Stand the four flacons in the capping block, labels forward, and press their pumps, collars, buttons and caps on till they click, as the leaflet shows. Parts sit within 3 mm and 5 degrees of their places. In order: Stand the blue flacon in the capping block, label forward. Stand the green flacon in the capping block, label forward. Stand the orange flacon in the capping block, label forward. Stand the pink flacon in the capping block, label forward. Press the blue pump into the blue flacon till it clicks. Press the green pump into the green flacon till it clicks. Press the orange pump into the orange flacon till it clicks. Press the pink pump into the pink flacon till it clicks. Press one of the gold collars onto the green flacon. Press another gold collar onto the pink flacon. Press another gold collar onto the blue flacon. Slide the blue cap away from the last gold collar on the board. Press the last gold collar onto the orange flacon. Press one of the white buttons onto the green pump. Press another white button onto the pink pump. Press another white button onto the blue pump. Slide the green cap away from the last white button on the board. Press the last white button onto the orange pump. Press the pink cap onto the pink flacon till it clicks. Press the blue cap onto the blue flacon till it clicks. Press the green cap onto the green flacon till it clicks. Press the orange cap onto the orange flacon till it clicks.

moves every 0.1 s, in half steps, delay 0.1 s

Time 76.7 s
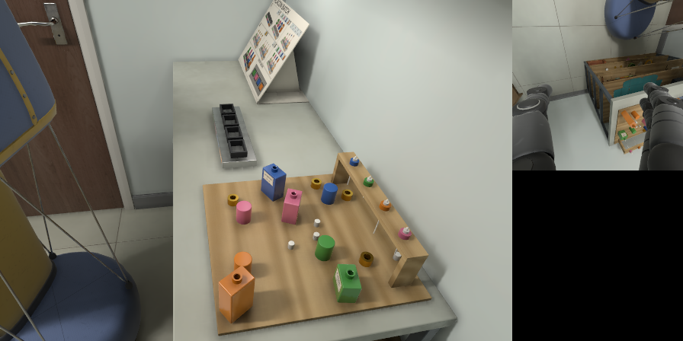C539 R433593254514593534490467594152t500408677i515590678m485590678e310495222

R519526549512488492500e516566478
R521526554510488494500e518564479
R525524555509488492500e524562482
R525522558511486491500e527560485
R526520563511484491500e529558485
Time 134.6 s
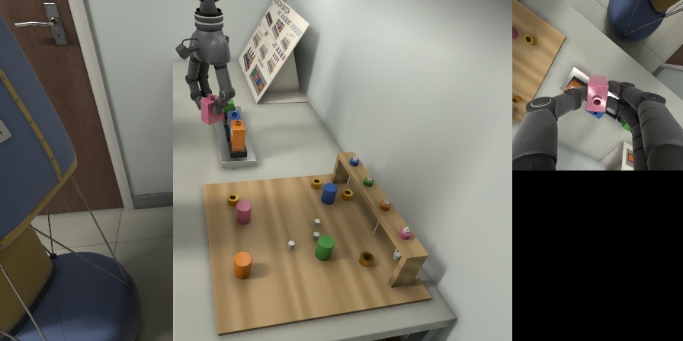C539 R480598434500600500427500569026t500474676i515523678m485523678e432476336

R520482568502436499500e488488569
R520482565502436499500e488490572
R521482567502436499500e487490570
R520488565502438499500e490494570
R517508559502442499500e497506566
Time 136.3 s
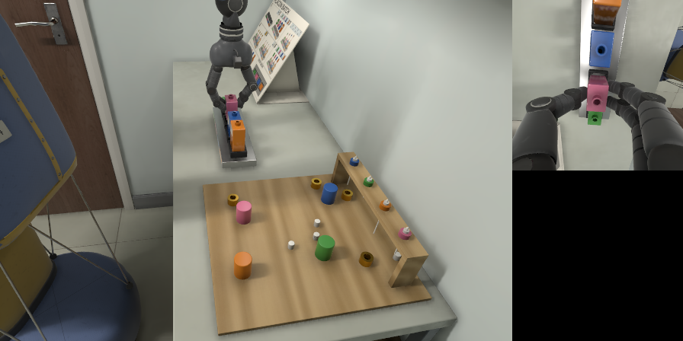C539 R489612462500600501402500479026t500474676i515523678m485523678e435480371

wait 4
R497500500
hold
hold
hold
R498506501498500501500
R497514500
R497520500498500501500
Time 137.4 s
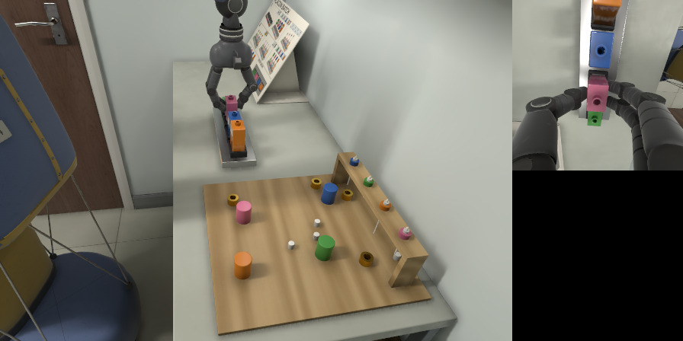C539 R489613462500600500402500479026t500474676i515523678m485523678e435480371

R498522501
R498522501
R497518500
R497508500
hold
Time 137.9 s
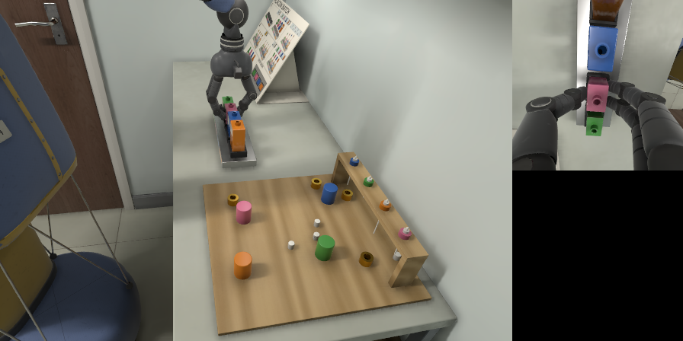C539 R489619462499600500402499479026t500474676i515523678m485523678e438483372

hold
R498498501
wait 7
Rt500512496i500490497m500491497
R498500501t500503499i500497499m500497499
R498502501t500499500i500501500m500501500
Rt500498500i500502500m500502500
Rt500497500i500503500m500503500
Rt500496500i500505500m500505500
Rt500492500i500508500m500508500
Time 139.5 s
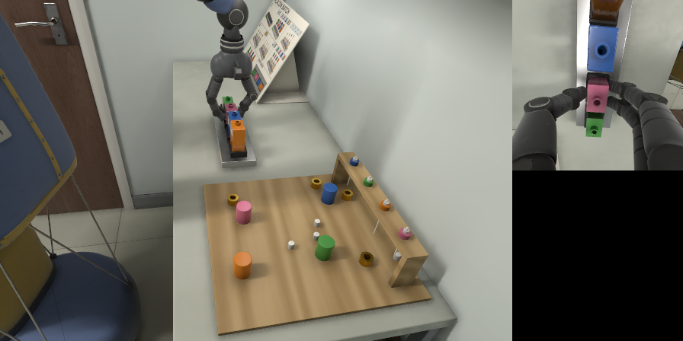C539 R489619462499600500402499479034t500470676i515527678m485526678e439483372

Rt500495500
Rm500505500
hold
R498494501
R498472501
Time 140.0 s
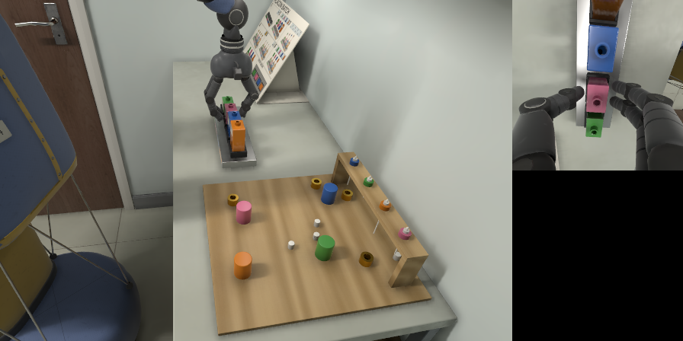C539 R489619462499600500402499479045t500465676i515534678m485533678e439483372

R498448501
R497440500
R497450500
R498476501
R501498502
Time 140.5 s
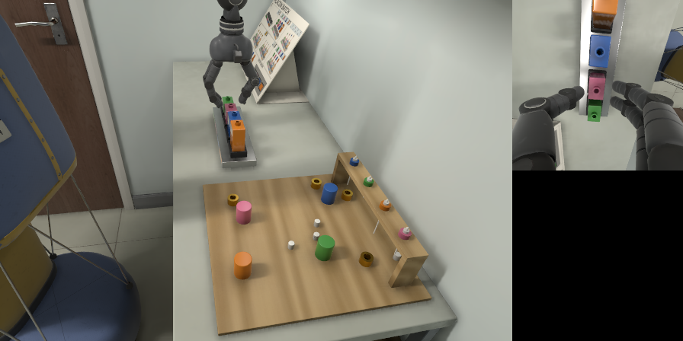C539 R489608462499600500402499479046t500465676i515534678m485533678e434479370

R500506503
R498502501
hold
hold
Rt500499500m500501500
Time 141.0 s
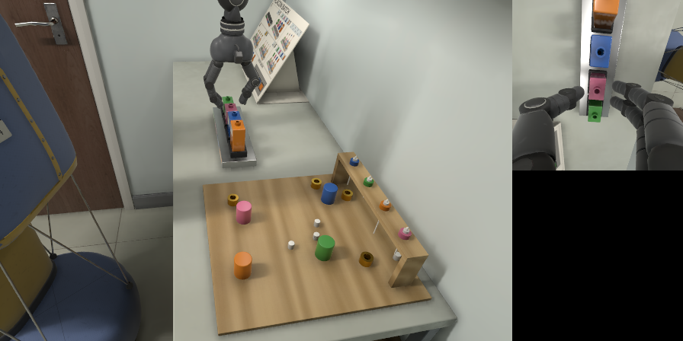C539 R489609462499600500402499479046t500465676i515534678m485533678e434479370

Rt500490504i500509503m500510503
Rt500471506i500528505m500527505
Rt500458503i500544502m500546502
Rt500455497i500542498m500546497
Rt500471495i500532495m500532495
Rt500483496
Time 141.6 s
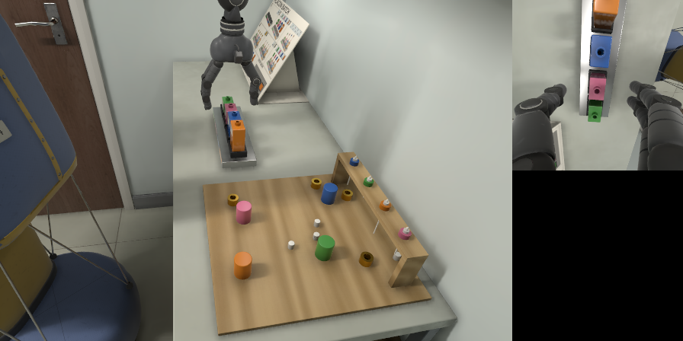C539 R489609462499600500402499479126t500425681i515573682m485575682e434479370

Rt500493498
hold
R500494500t500504500i500496500m500495500
R505486496500502500500t500512500i500489500m500488500
R512478489500506500500
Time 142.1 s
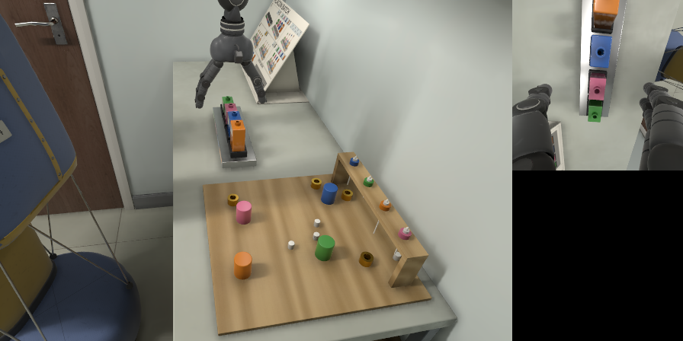C539 R490609461499600500402499479152t500409677i515589679m485589678e434479370

R524476476499510498500t500510499i500490499m500490499e495494488
R538478464500516497500t500507499i500490499m500489499e498496483
R545484458500520497500t500507500i500490500m500489500
R550490454500520497500t500506500i500489500m500488500
R551494452500520497500t500507500i500488500m500487500
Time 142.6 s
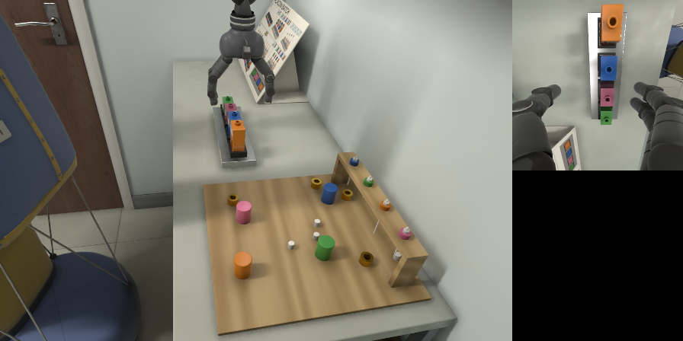C539 R498603454500600500400500491123t500425677i515571678m485570678e433478366

R551494452500520497500t500507500i500489500m500488500
R550494454499520496500t500508500i500489500m500488500
R550494454500522494500t500508500i500488500m500488500
R550496454502522496500t500509500i500488500m500488496
R550494454500520497500t500509499i500488494m500488490e512510484
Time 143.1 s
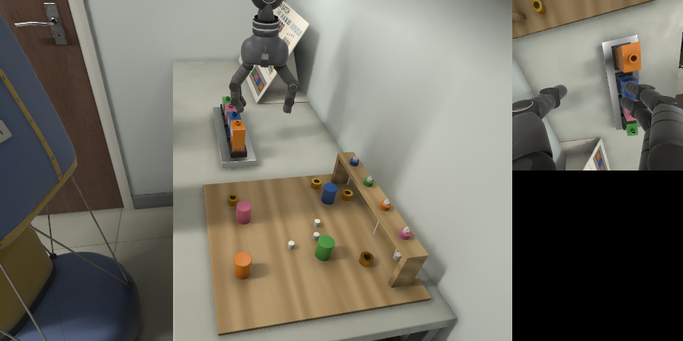C539 R512602440503600501401503511095t500436677i515555678m485552678e437480357

R553494454500520497500t500509500i500488489m500487484e511510488
R551494455500520497500t500509500i500487483m500488486
R551494452500522497500t500511496i500489487m500489492
R551494452502522496500t500512491i500490493m500497497
R550496454502520496500t500512486i500497498m500496499
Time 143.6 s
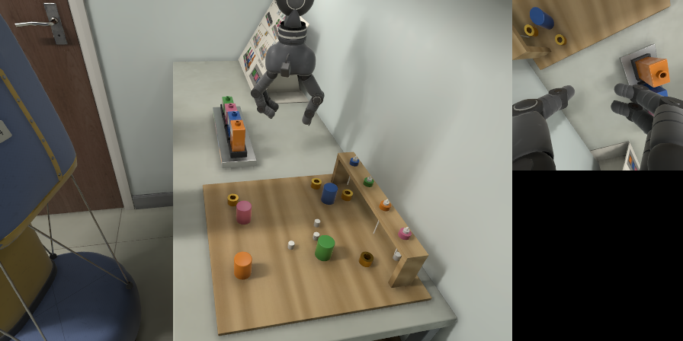C539 R527601427505600501405504530060t500450676i515534662m485532661e440483352

R551496452500520497500t500512485i500496499e526526478
R550494456500520497500t500510490e531532475
R551494455502522496500t500508496
R551494452502522496500t500499504i500497499m500497499e526530478
R550494454500520497500t500506501i500490496m500490496e533540477
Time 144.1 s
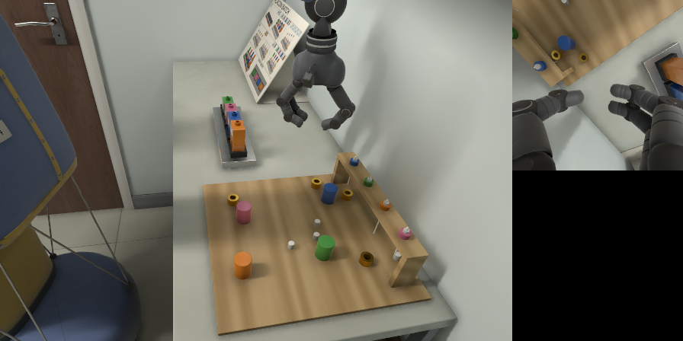C539 R541601414508600502413506548037t500468658i515528660m485528660e446489344

R550496456500520497500t500500499i500500501m500499500
R551496455502520496500t500503497i500502501m500502501
R547498459502518496500e523530487
R541500464500518497500e530542482
R535506470500514497500
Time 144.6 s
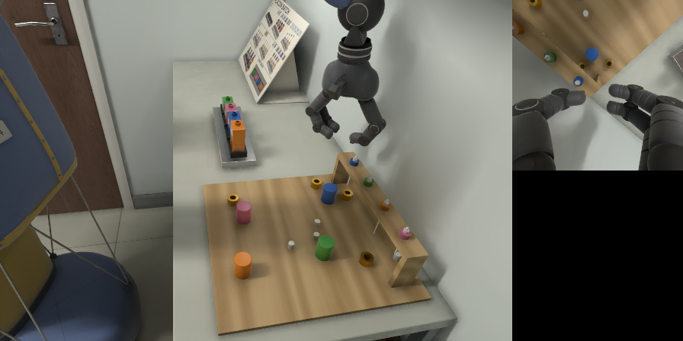C539 R555600400510599502423506564033t500471659i515526660m485526660e452496338

R529510475500512497500
R518510484500508497500
R512508492
R506508498500502500500
R501506502
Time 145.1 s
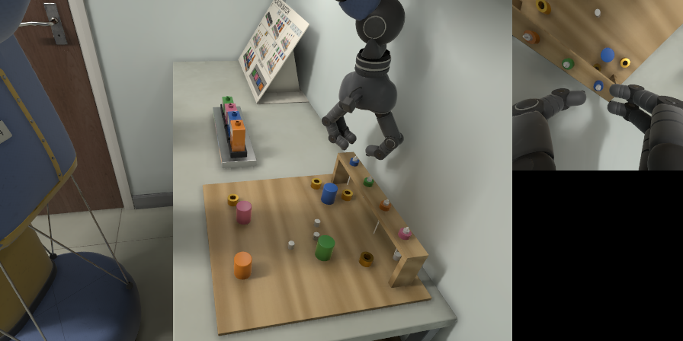C539 R563603394512599502430507571034t500471658i515527660m485527660e456502335

R498504501
hold
hold
hold
hold
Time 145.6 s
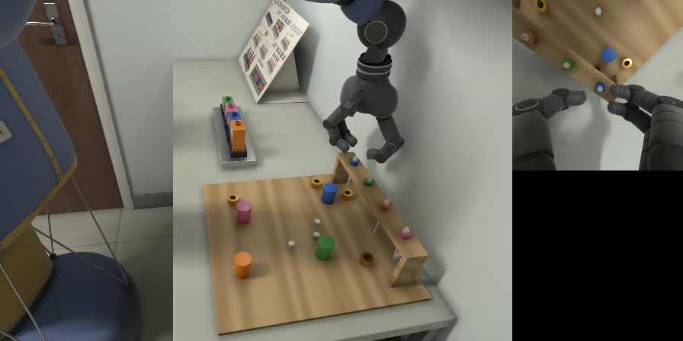C539 R563604394512599502430506571034t500471658i515527660m485527660e457503335

hold
R497500503t500501500i500499500m500499500
R497512503498500507500t500505500i500495500m500495500
R497524500495500515500
R500528503496500514500t500504500i500495500m500495500
R498522504498500510500t500503500i500495500m500495500
R497514500498502507500i500495500m500495500
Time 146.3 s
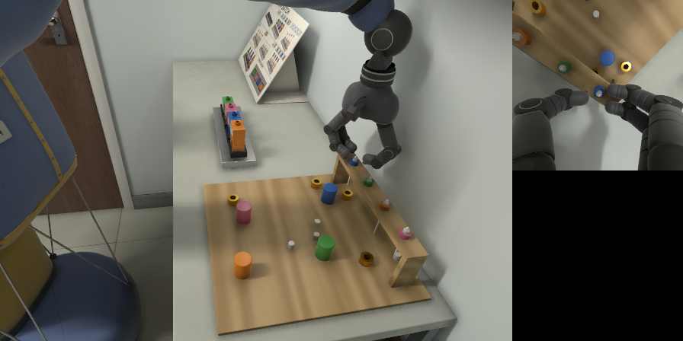C539 R563609394504600501430502571025t500475658i515523660m485523660e460507341

R497506503t500503500i500495500m500495500
R497502503498500501500t500503500i500495500m500495500
Rt500504500i500495500m500495500
Rt500504500i500495500m500495500
Rt500504500i500495500m500495500
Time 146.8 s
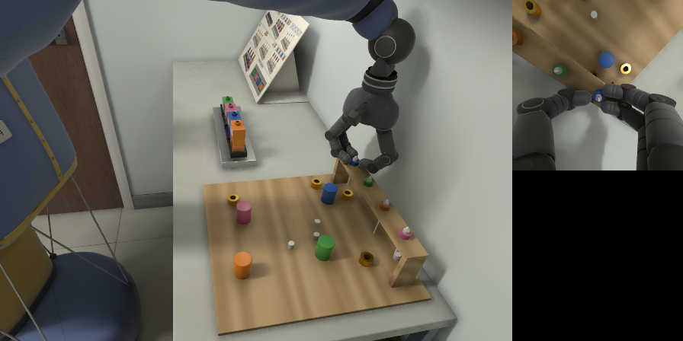C539 R563611394500600500430500572013t500479659i515515660m485516660e461509344

Rt500499500i500501500m500495500
Ri500501500m500495500
Rt500502499i500498499m500500499
Rt500505498i500496499m500500499
Rm500501499
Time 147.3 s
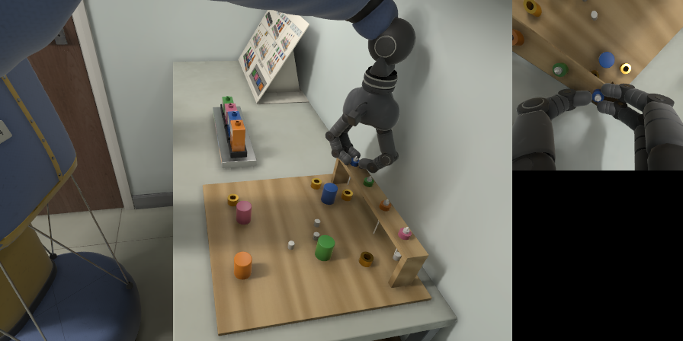C539 R563611394500600500430500572010t500480659i515514660m485510660e461509344

Rm500499499
R498496501i500496498m500498499
R496484501502500493500
R493470501502500485500
R489462499504500480500
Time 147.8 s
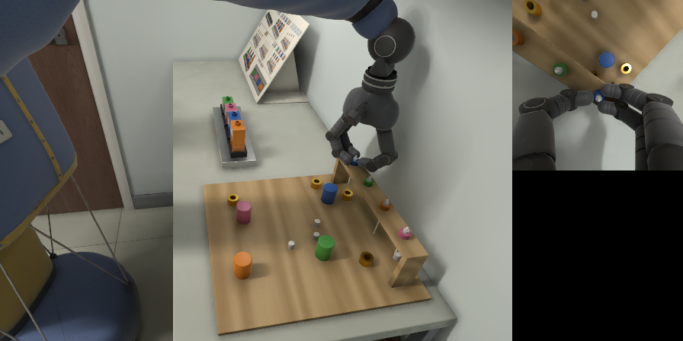C539 R563611394502600500430501572008t500482658i515514661m485511660e460508342

R487464501504500480500t500503498
R487466501504500483500t500504498i500495498m500497499
R486466502504500483500
R482468500504500483500e475480450
R480466499505500482500e471480448
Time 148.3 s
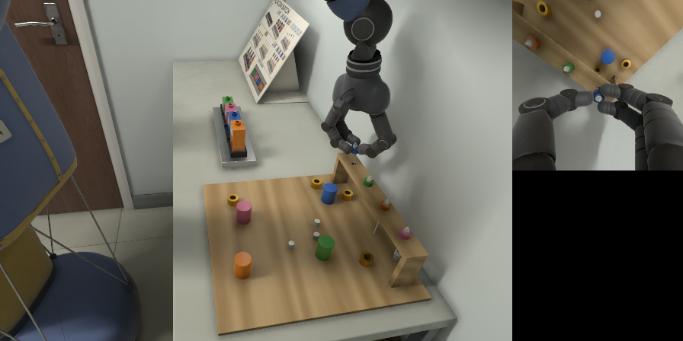C539 R560602393519598503431511572007t500482658i515513660m485511660e453501327

R477468499504498483500
R473470502502496485500
R459476520499490493500
R443484542494480502500t500503499m500498499
R430488559490470506500
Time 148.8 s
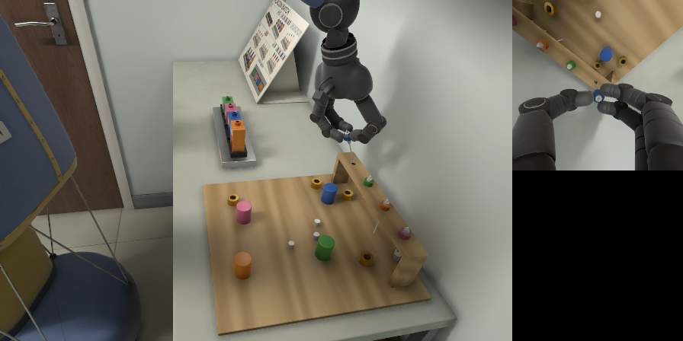C539 R553594394532595506431519570007t500482658i515513661m485511660e445495316

R419488568488466511500e486470544
R413490571488464513500
R413488574488462513500t500504499i500495497
R415490572488462513500
R416488571491462514500t500505498m500497499e487474554
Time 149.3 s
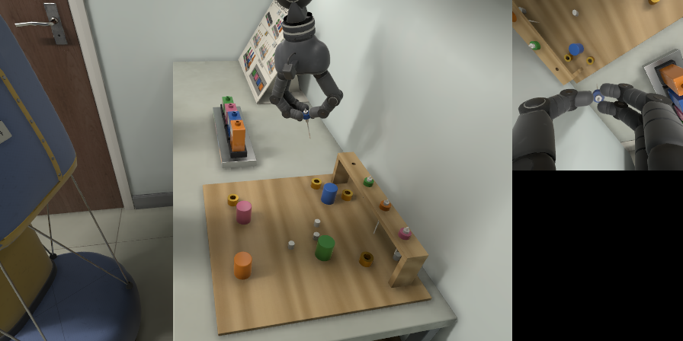C539 R532592412522597504411518543007t500482659i515513661m485511660e440486326

R415490572492462515500
R413488571492462515500
R415490572493462514500
R416490571495462512500
R424496564496466514500
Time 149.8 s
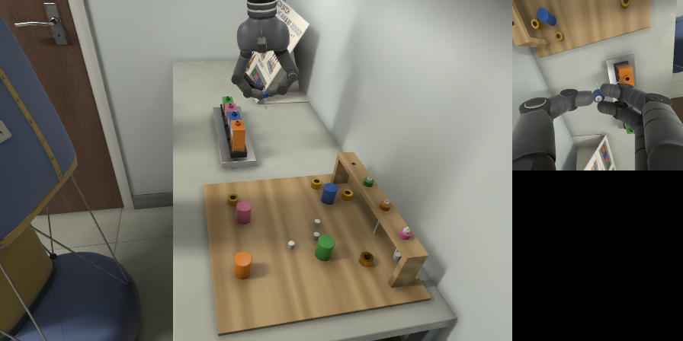C539 R509589431510600502401510507006t500483659i515513661m485511660e436479340

R433502557498470513500e494492545
R452510542498478510500e499498535
R467516529500486506500
R483514515t500503499m500498499
R494506505500498503500
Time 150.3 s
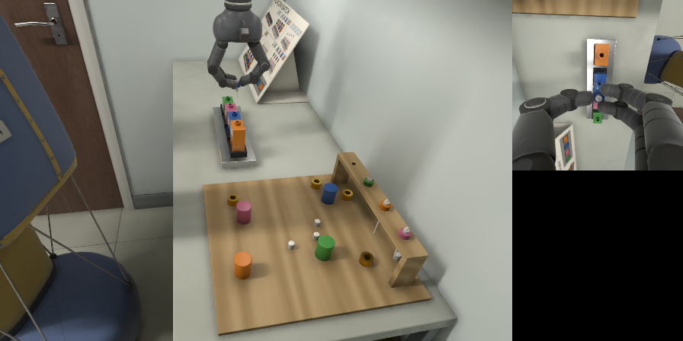C539 R494591444501600500401501483006t500483659i515513661m485511660e434477350

R497502503
R497500503500500500500t500503499
R497500503
hold
hold
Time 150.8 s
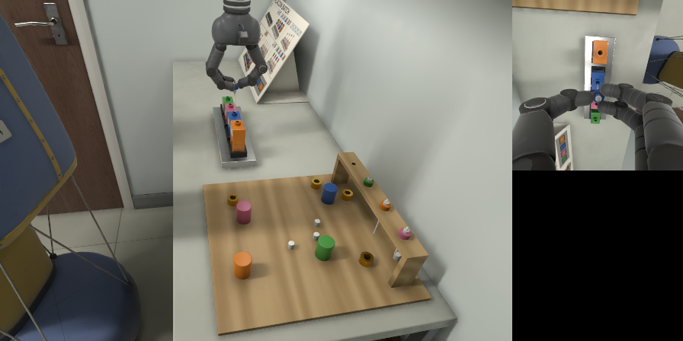C539 R493592444500600500402500482007t500482659i515513661m485511660e435478350

hold
hold
R498506504
R497516505
R497526505
R498530504
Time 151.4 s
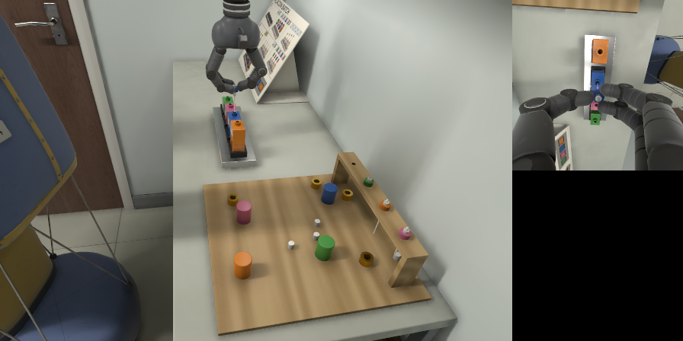C539 R493595445500600500402500482007t500482659i515513661m485511660e436479350

R498538501499500498500
R497546503
R498550504
R500546503e522522504
R498538501
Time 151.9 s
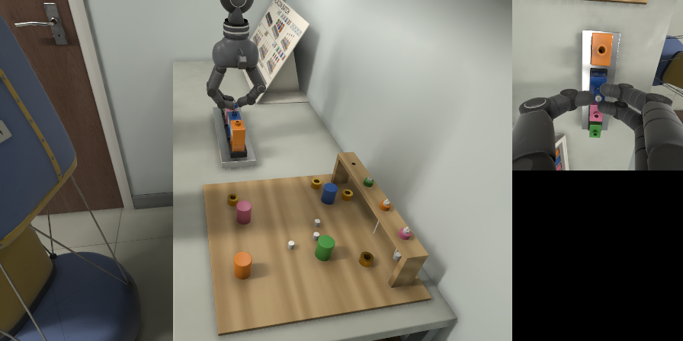C539 R493607445500600500402500482007t500482659i515513661m485511660e442484351

R497526503
R498512501
hold
Ri500495497
Rt500504498i500494497
Rt500506497i500493496m500496498
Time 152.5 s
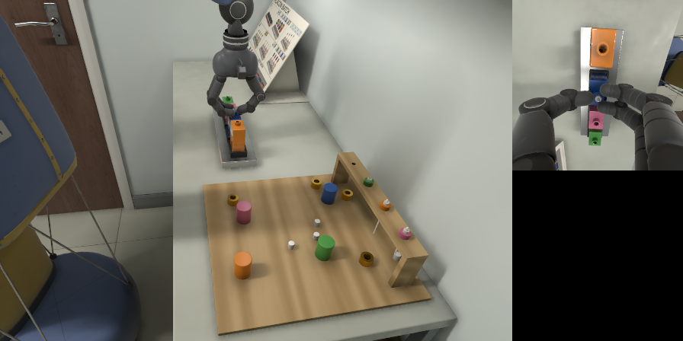C539 R493612445500600500402500482007t500482659i515513660m485510660e444487351

Rt500512494i500489494m500492496
Rt500517490i500484491m500488493
Rm500488493
R498504501
R498510501
